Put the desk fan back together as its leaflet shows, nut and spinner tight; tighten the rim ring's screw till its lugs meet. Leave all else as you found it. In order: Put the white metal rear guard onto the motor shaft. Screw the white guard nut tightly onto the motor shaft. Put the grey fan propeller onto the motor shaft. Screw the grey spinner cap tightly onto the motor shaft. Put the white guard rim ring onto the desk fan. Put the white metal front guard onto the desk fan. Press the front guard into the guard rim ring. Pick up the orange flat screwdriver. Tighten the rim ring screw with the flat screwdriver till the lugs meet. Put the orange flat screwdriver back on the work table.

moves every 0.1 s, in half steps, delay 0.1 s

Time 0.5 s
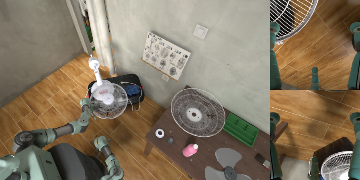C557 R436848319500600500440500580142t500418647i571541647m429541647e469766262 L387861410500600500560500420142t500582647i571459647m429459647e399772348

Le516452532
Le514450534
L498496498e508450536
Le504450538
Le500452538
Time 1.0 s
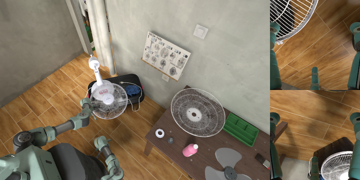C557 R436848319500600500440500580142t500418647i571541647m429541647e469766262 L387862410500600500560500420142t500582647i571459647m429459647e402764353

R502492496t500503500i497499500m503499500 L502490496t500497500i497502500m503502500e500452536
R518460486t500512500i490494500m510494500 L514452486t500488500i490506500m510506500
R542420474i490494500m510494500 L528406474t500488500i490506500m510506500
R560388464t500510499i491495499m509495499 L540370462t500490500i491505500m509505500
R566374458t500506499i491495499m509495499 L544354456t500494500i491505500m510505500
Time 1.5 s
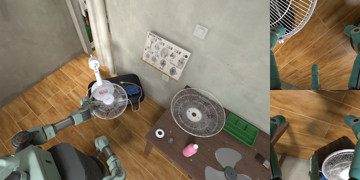C557 R441838316500600500440500580122t500431647i560534647m440534647e476760258 L391850408500600500560500420123t500569647i560465647m440465647e410746356

R566370458t500505500i490494500m510494500 L544350456t500495500i490505500m510505500
R566370458t500505500i490494500m510494500 L542350458t500495500i490505500m509506500
R566370458t500507500i489494500m511494500 L542352458t500494500i490506500m509506500
R566370458t500508500i490494500m510494500 L542352458t500493500i490506500m510506500
R568370458t500509500i490494500m510494500e532440466 L542350458t500492500i490506500m510505500e534376446
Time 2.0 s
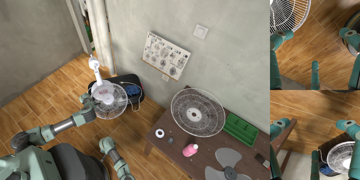C557 R455812308500600500440500580092t500441646i544526647m456526647e490742248 L400820399500600500560500420094t500560647i545474647m454474647e424722345

R568370458t500509500i490494500m510494500e542404444 L544350458t500491500i490506500m510506500e524376444
R566372456t500509500i490494500m510494500e538396442 L544350458t500491500i490506500m510506500e518380438
R568370458t500508500i496498500m504497500 L542352456t500492500i496503500m505503500e514390430
R566372458t500512500i496498500m504498500 L542352458t500490500i495503500m505503500
R564376460t500512500 L540358460t500488500e500402430
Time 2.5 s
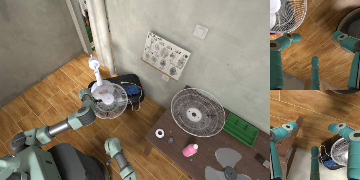C557 R469785300500600500440500580066t500455646i534520647m466519647e498722236 L410789391500600500560500420067t500546647i534480647m466480647e428697331

R546406470t500506499i490494497m511494497 L528394470t500497499i495503499m505503499e494426452
Rt500501500i499499500m501499500 L514440482t500487497i482511494m519511494e494458476
R506480494t500507499i492495498m508496498 Lt500497499i497502499m503502499e496486496
Rt500517496i483490494m516491494 Lt500488498i490506497m510506497
Rt500501501i503502501m497502501 Lt500502502i509495503m491495503
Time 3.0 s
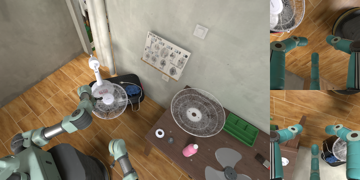C557 R475774296500600500440500580039t500469645i522513644m478513644e499713230 L413776387500600500560500420042t500533645i523487644m477487645e427687325

Lt500503501i508495502m492495502
hold
Rt500497500
R496496500 L498496498
hold
Rm499500500
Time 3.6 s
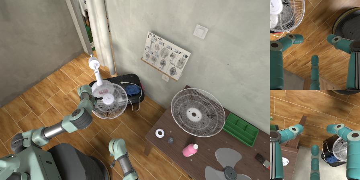C557 R475774296500600500440500580055t500464646i531518647m470518647e499713230 L413776387500600500560500420056t500536646i531482646m469482646e427687325

R498496498
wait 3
R496498500
R494500500500498502500
R490500498500498506500
R486502498498496508500
R482502496498496512500e500500500
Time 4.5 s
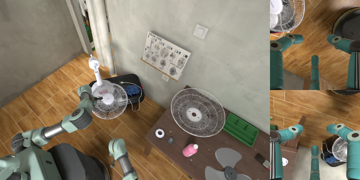C557 R474774296498600500440499580056t500464646i531518647m469518647e499714230 L413776387500600500560500420056t500536646i531482646m469482646e427687325

R478504496498494514500e498498506
R474504496498492516500e500496500
R470504498498492520500e500504502
R464502498498492522500e500502502
R460502498498492526500e500504502
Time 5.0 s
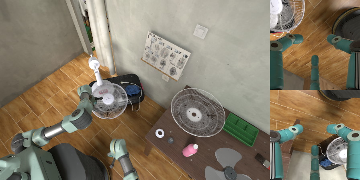C557 R469775295487599498436493577056t500464646i531518647m469518647e499714230 L413776387500600500560500420056t500536646i531482646m469482646e427687325

R456504498500492528500e500504502 Le500504504
R456500500502492532500e500504502 L496498500e500504504
R452496502502492534500e500504500
R450492506504492536500e500506502 Le500504504
R448490508506494538500e500506504 Le500504504
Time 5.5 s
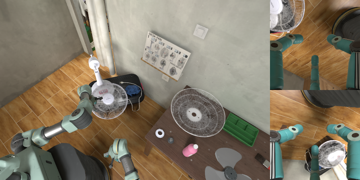C557 R460775295466594496435479573056t500464646i531518647m469518647e499714230 L413776387500600500560500420056t500536646i531482646m469482646e427687325

R448486512506496542500e500506504 Le500504504
R450482516508500544500e498504504
R450476522510502544500e500506502 Le500504504
R454472528514506544500e500506502 Le500504504
R458466536516510544500e500508502 Le500504504
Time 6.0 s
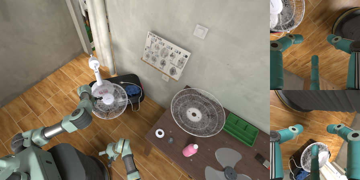C557 R449772299440580500443457570056t500464646i531518647m469518647e499715230 L413776387500600500560500420056t500536646i531482646m469482646e427687325

R464462542516514546500e500508502 Le500502504
R470460548518518546500e500508502 Le500502504
R480458554520524544500e500508502 Le500502504
R490458560520528542500e500508502 Le500504504
R504456568520534540500e500508502 Le500504504
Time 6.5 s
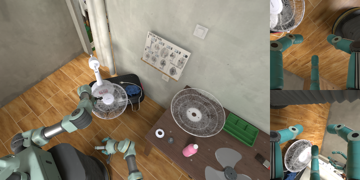C557 R442764309419556517469434568056t500464646i531518647m469518647e499715230 L413776387500600500560500420056t500536646i531482646m469482646e427686325

R516456574520538538500e500510504
R530458578520542536500e500510504
R544464580518546532500e500510502
R560472580516552530500e500510502
R574478580512556526500e500508502
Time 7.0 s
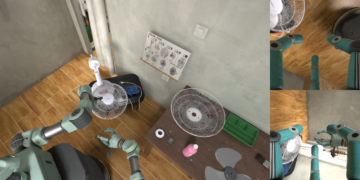C557 R447755325417530547506422562056t500464646i531518647m469518647e499716230 L413776387500600500560500420056t500536646i531482646m469482646e427686325

R590486576510558522500e500508502
R602496572506560518500e500510504
R616504568504564512500e500510502
R630508566504566504500e500508504 Le500504502
R648508564506570488500e498506506 Le500502502
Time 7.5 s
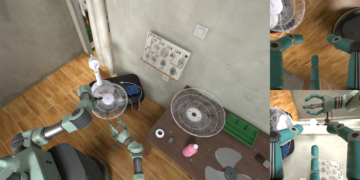C557 R468754342440516579541422547056t500464646i531518647m469518647e499717230 L413776387500600500560500420056t500536646i531482646m469482646e427686325

R662504562508572468500e498506510 Le500502502
R668494556506570450500e498504512
R662484544500564440500e498502514
R654480530490556434500
R642482514480550436500
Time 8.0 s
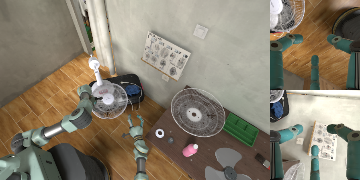C557 R503754355488521597534409524056t500464646i531518647m469518647e499717232 L413776387500600500560500420056t500536646i531482646m469482646e427686325

R632484500472544438500e496502516 Le500502504
R622488486466538444500e496502516
R608494474460532450500e496502516 Le502506502
R592502464454526456500e496500516
R576506456450520462500e498496518
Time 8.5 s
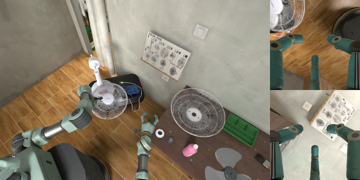C557 R531753353527538588504408539056t500464646i531518647m469518647e498717234 L413776387500600500560500420056t500536646i531482646m469482646e427686325

R562512452446512468500e496498520
R548514448444504474500e496498518
R534510446444498480500e496500518
R522508446444494484500e496498518
R514506448446490488500e496500520
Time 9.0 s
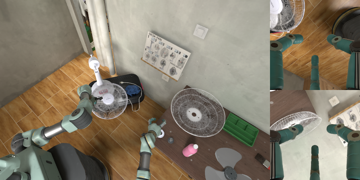C557 R544756343542561567489430570056t500464646i531518647m469518647e498716236 L413776387500600500560500420056t500536646i531482646m469482646e427686325

R508502450448484490500e494500520
R502498452452482492500e496502520
R498494456456478492500e496502520
R494490458458478494500e494500520
R492486460460476496500e494500522
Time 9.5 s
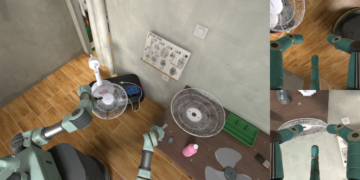C557 R545757332541578548475459588056t500464646i531518647m469518647e497716238 L413776387500600500560500420056t500536646i531482646m469482646e427686325

R492486460464476498500e494498520
R490486462466476498500e496500520
R490486466470476500500e494500520
R488486468472476500500e494498518
R490488470474478500500e494498516
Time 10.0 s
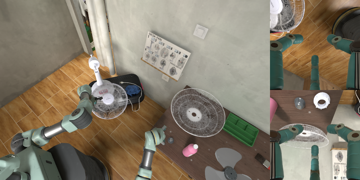C557 R544755324535588534459482589056t500464646i531518647m469518647e497715240 L413776387500600500560500420056t500536646i531482646m469482646e427686325

R490488472476478500500e494496514
R490486476480480502500e494496514
R490488478482482502500e494498514
R490490480486484502500e496504512
R492492484488486502500
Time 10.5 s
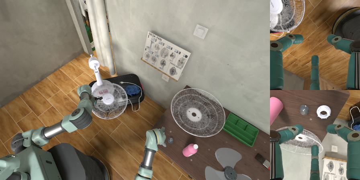C557 R542754319530592525446495584056t500464646i531518647m469518647e496715241 L413776387500600500560500420056t500536646i531482646m469482646e427686325

R492492486490488502500
R494494490492492500500
R494494492494494500500
hold
hold
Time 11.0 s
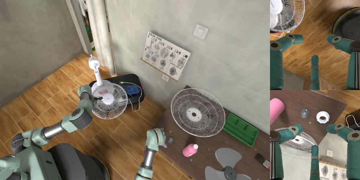C557 R541753316527594521440500580056t500464646i531518647m469518647e496714242 L413776387500600500560500420056t500536646i531482646m469482646e427686325

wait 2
L498498500
L498496504502500500500
L496496510e502512506
L494494518506498498500e504518508
L492494526506498498500e504522510
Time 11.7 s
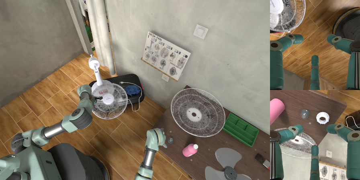C557 R541753316527594521440500580056t500464646i531518647m469518647e496714242 L413776388500600501560501420056t500536646i531482646m469482646e427687325

L490494532508498498500e504524512
L488492540510498500500e504526514
L486488546514498500500e506534514
L484486552516498498500e506536516
L484484558518500498500e506542518
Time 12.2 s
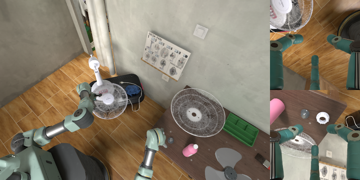C557 R541753316527594521440500580056t500464646i531518647m469518647e496714242 L411774397500600509561507421056t500536646i531482646m469482646e428692327

L484480564520500498500e504542520
L484476568522502500500e504548520
L486472570524504502500e504554520
L488468572524508502500e504562520
L494462572526510504500e502564522
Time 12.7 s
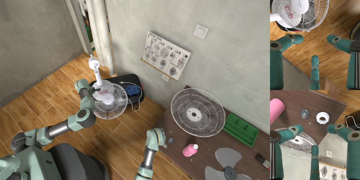C557 R541753316527594521440500580056t500464646i531518647m469518647e496714242 L408769412501597524560519422056t500536646i531482646m469482646e429702331

L496458572528514504500e502564516
L504456572530518506500e500568516
L510454568532522508500e498572518
L522452564532526510500
L532452556532530514500e494582512
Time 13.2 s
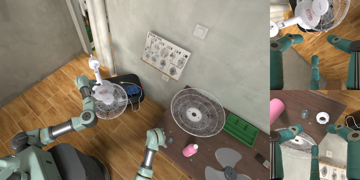C557 R541753316527594521440500580056t500464646i531518647m469518647e496714242 L410761427500590543548538421056t500536646i531482646m469482646e429715335

L544452548530534516500e492588510
L556458538530540520500e488598510
L572466528528546522500e486592506
L584476514526550524500e482592506
L596490498522554528500e480592500
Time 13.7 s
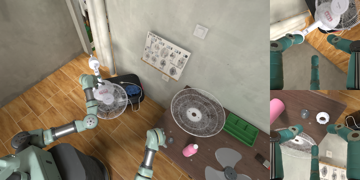C557 R541753316527594521440500580056t500464646i531518647m469518647e496714242 L422752436503580560518559421056t500536646i531482646m469482646e427732336

L608506484520558530500e476592498
L616522468518562534500e474592494
L618534456516566536500e468592496
L614532452516568536500e464584504
L606512458518570532500e460566522
